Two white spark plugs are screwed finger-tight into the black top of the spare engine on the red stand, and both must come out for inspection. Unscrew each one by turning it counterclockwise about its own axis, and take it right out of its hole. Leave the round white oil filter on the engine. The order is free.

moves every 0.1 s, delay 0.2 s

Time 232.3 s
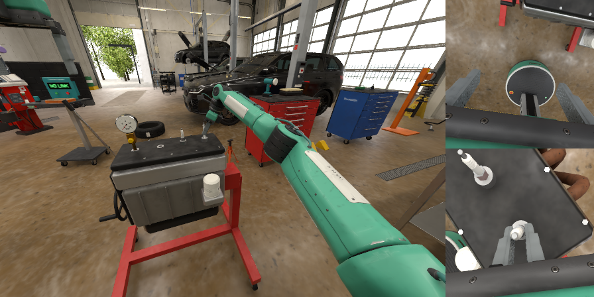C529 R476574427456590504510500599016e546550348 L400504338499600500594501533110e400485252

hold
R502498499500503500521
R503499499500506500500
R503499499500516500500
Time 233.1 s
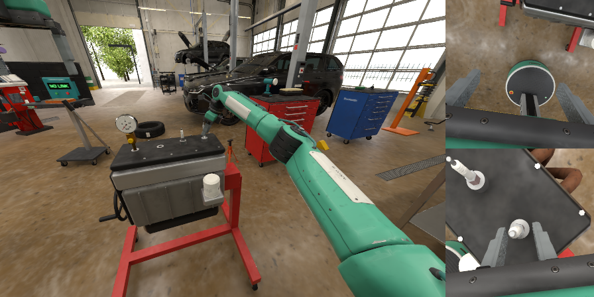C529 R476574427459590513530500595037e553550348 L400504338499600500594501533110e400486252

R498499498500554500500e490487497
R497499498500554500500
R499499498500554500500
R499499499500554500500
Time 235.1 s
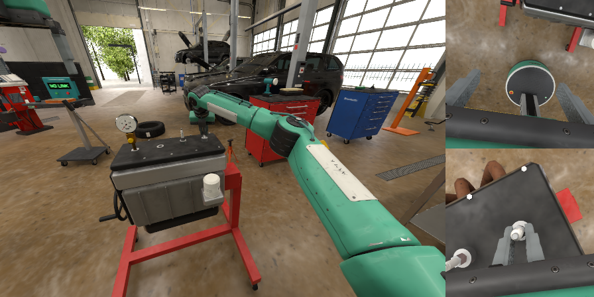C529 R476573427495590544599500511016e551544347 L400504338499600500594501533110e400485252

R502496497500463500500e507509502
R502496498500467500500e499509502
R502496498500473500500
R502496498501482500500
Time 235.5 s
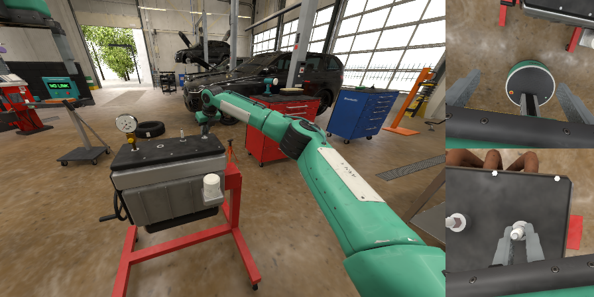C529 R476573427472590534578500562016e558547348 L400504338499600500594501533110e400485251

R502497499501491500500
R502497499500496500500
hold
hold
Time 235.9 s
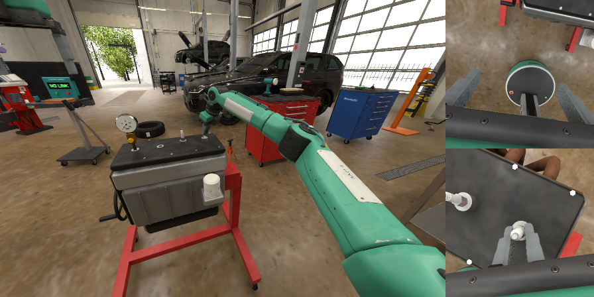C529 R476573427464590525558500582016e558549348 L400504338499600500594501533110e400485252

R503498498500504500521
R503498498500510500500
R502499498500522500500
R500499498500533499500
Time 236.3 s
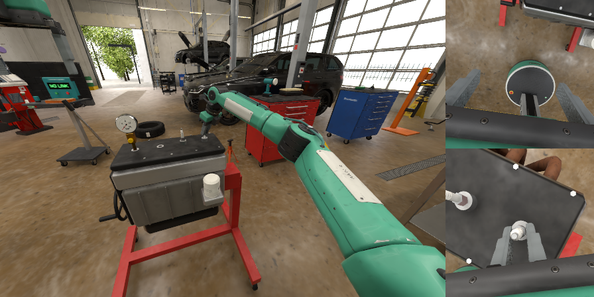C529 R476573427464590525559500581030e558549349 L400504338499600500594501533110e400485252

R499499498500540499500e488487497
R499498498500542500500
R500499499500542500500
R500500500500538500463
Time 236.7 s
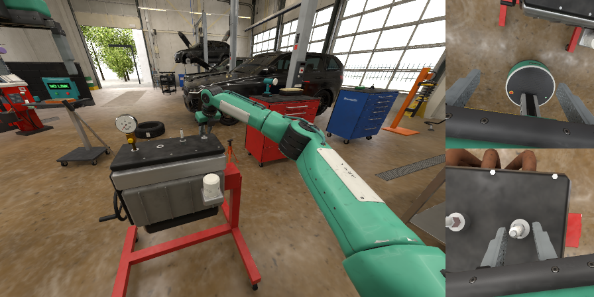C529 R476573427479590538587500549037e557546348 L400504338499600500594501533110e400486252

R500501500500528500500
R501500499500516500500
R501500499500505500500
R501500499500496500500
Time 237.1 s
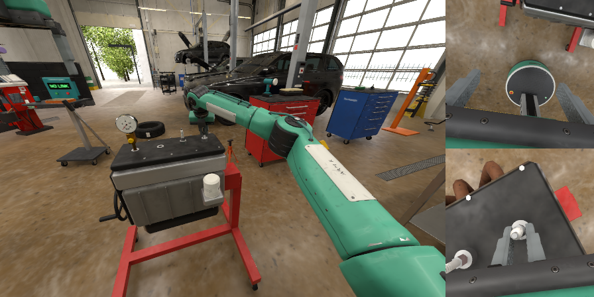C529 R476573427501590544600500498016e547543347 L400504338499600500594501533110e400486252

R501499499500486500500
R502498498500478500500
R502498498500470500500e520505503
R502497498500465500500
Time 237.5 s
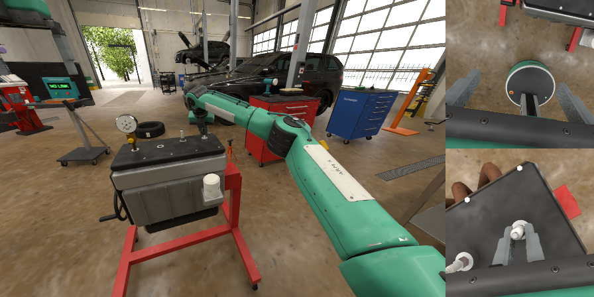C529 R476573427499590544600500502016e548543347 L400504338499600500594501533110e400486252

R502497498501463500500
R502497498501462500500
R502496498500462500500
R502496498500462500500e494505501
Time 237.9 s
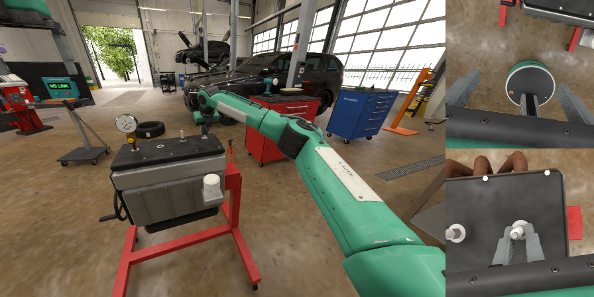C529 R476573427479590538588500548016e557547348 L400504338499600500594501533110e400485252

R502496499501462500500e487502500
R502497499501463500500
R500499499500467500500
R498500499500473500500
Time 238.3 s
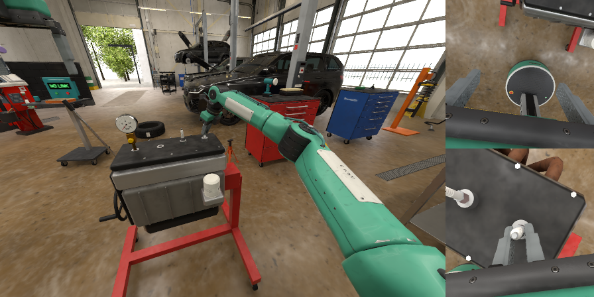C529 R476573427462590521549500587016e557549349 L400503338499600500594501533110e400485252

R499500499500483500500
R500499498501491500500
hold
hold
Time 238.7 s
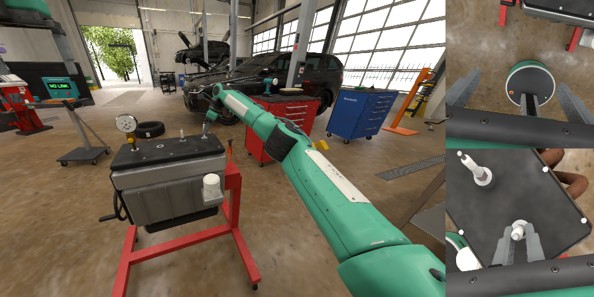C529 R476573427457590504511501599016e546549348 L400504338499600500594501533110e400486252

R501499498500500500500
R501499498
hold
hold
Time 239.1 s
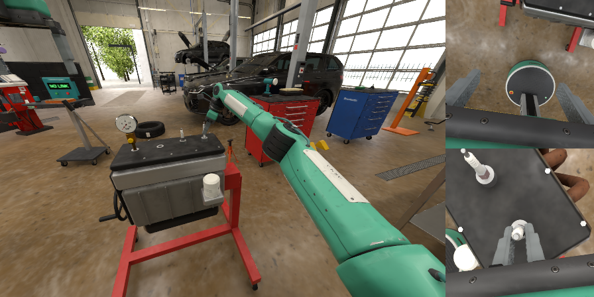C529 R476573427456590504508500600016e545548347 L400503338499600500594501533110e400486252

R501498498
R501496498
R501491498499502501500
R500487498497506501500
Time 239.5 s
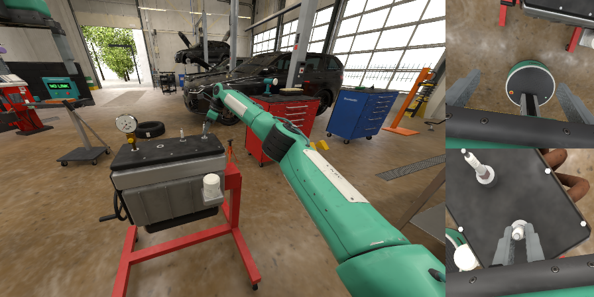C529 R476572427456590504508500600016e545548347 L400503338499600500594501533110e400486252

R500485497492515504500
R500486495486525506500
R501490493479534509500
R501494491474540510500e520508504
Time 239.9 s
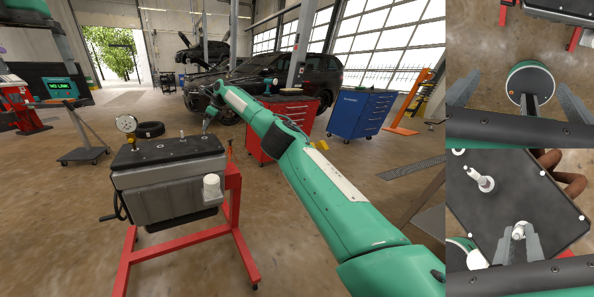C529 R476567427453588503524509597016e544546347 L400504338499600500594501533110e400486252

R501497489470543511500e526511505
R501499487468543511500e527515505
R501499485465542510500e526516502
R500498484463540510500e524513501
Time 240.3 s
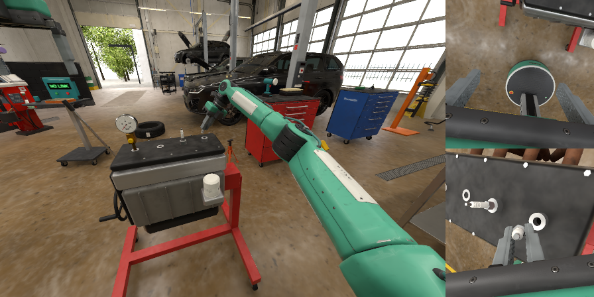C529 R476566424442582500567547557016e553549348 L400504338499600500594501533110e400486252

R500499484462538509500e520514501
R500500485460537508500e519515499
R500501487458536507500
R500503489457535506500
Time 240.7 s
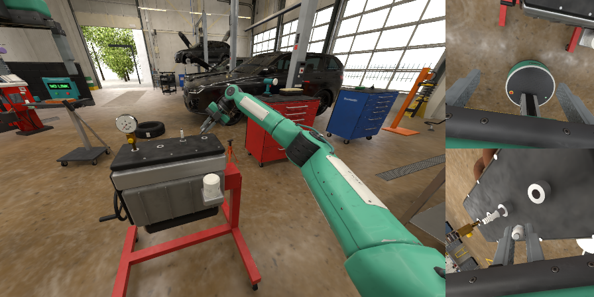C529 R476566418431572496572567481016e565555349 L400503338499600500594501533110e400485252

R500508491456533505500
R500512493457530505500
R500517496462525504500e507516500
R501520497469519503500e506513500
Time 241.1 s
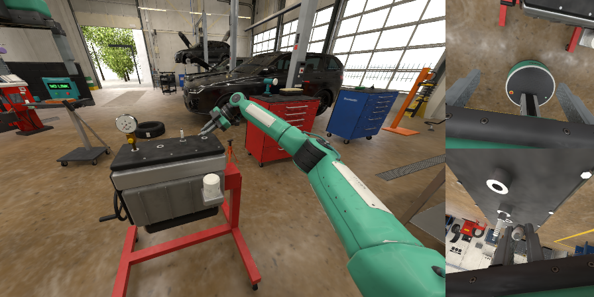C529 R475569414422562490540537416016e572561349 L400504338499600500594501533110e400486252

R501520498480511501500
R501518499490505500500
R500514499497502500500
R500510498
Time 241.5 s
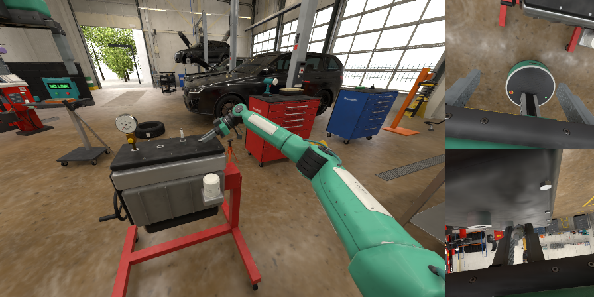C529 R476577413417555486517502402016e576567349 L400503338499600500594501533110e400486252

R500506498
hold
hold
hold
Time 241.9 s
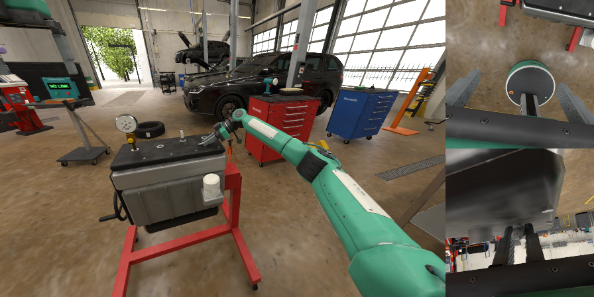C529 R476581413417554487516500401016e577570348 L400503338499600500594501533110e400486252

hold
R499500499500500500521
hold
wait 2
R501498498
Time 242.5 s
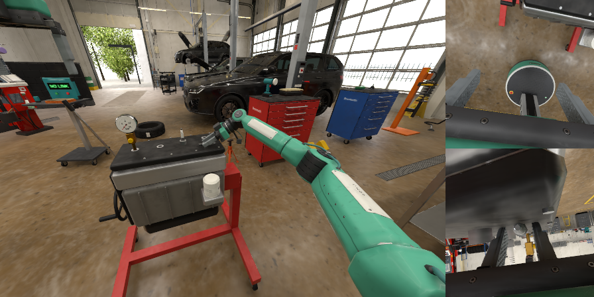C529 R475582414417554486516500401037e577570348 L400503338499600500594501533110e400486252

hold
hold
hold
hold
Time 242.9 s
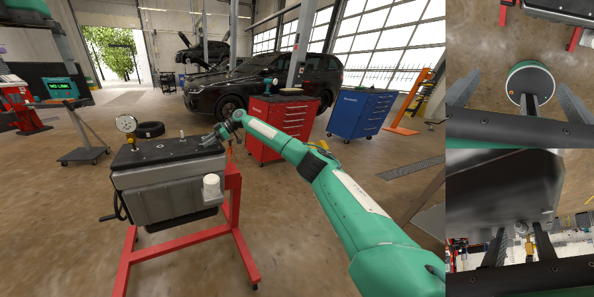C529 R476581413417554487516500401037e577570348 L400503338499600500594501533110e400486252

hold
R499499499
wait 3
R500497498
R500494498
R500488499501500500500
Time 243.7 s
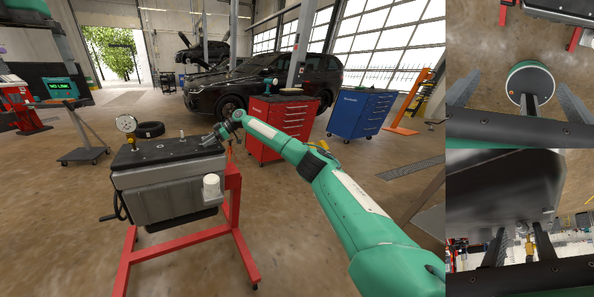C529 R475582413417554487516500401037e577570348 L400503338499600500594501533110e400486252

R500482499504500500500
R499477499512501499500
R499473498521501498500
R497470498531501494500
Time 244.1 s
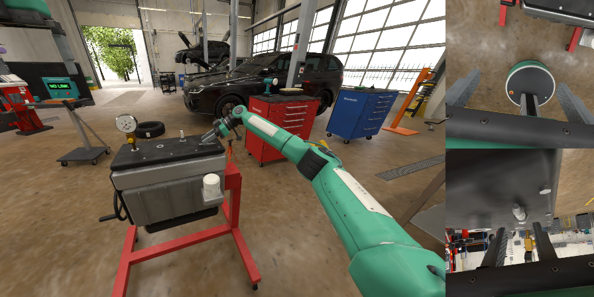C529 R475576413417555489516504401037e577568348 L400504338499600500594501533110e400486252

R495471498538501490500e516473495
R489474496542499484500
R485478495541498478503
R479485494537497472500
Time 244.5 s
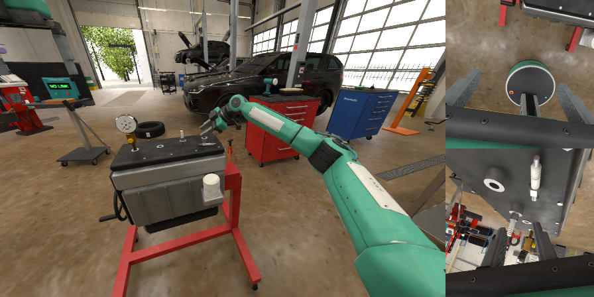C529 R474565413424562518518548414037e584560347 L400504338499600500594501533110e400486252

R476492493533496468504
R473497492527494465500e453462500
R471498492521493462500e442462497
R471498492515492461500e433466494 L500499498
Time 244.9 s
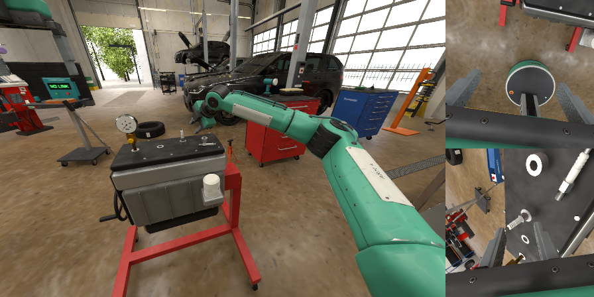C529 R465560411449570550549571450041e577545346 L400504339499600500594501533110e400486252

R473499492510491460503e428474490
R478500493504491462500e428482487
R482499494499491465500e430490485
R487499496496492472500e439497486
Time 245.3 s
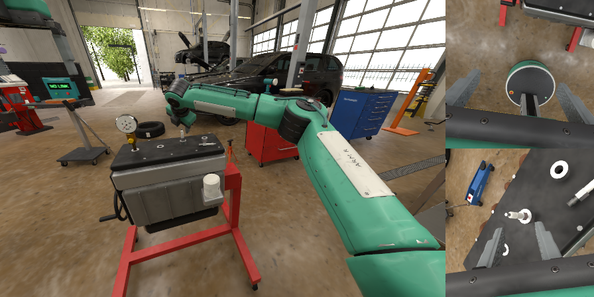C529 R452560408489578562590534473044e544528342 L400504338499600500594501533110e400486252

R491499496495493479500e454502487
R496500497496496488500e471503491
R499500498498498494500
hold
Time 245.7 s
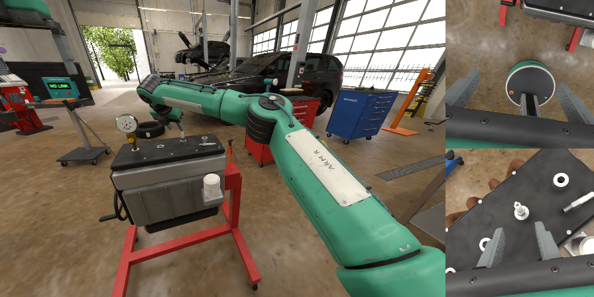C529 R448559407509582557598503481044e528527337 L400504338500600500594501533110e400486252

hold
R501499499
hold
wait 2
R502499500
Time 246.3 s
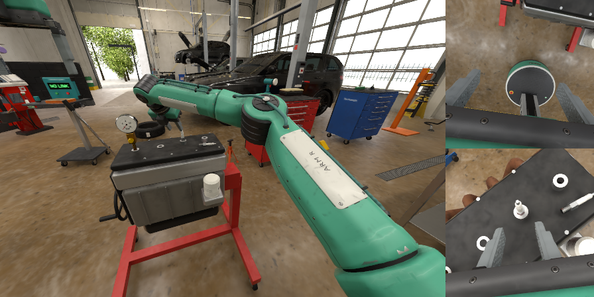C529 R447559407511582556598500481044e524527336 L400504338500600500594501533110e400486252

R503499500
hold
hold
hold
R502503501
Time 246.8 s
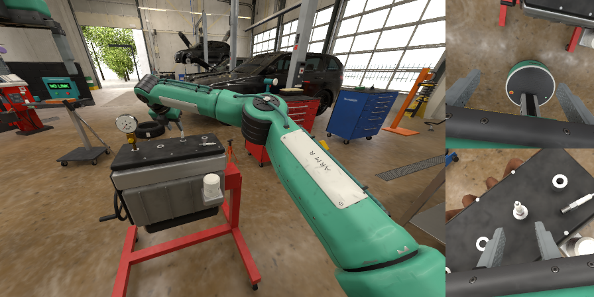C529 R448559407511582556598500481044e525527336 L400504338500600500594501533110e400486252

R503508505
R505516510
R506521515
R506525517
R505524516500500500494
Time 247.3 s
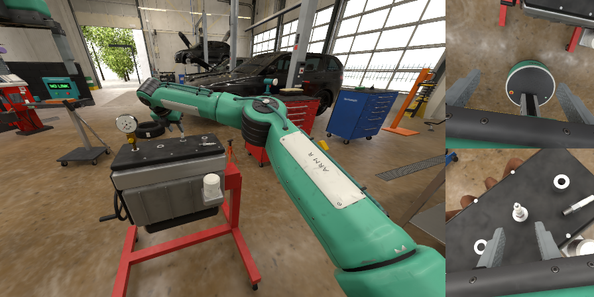C529 R448563409511582557598500481044e525529337 L400504338500600500594501533110e400486252

R504521513
R504517511
R503511507
R502504503
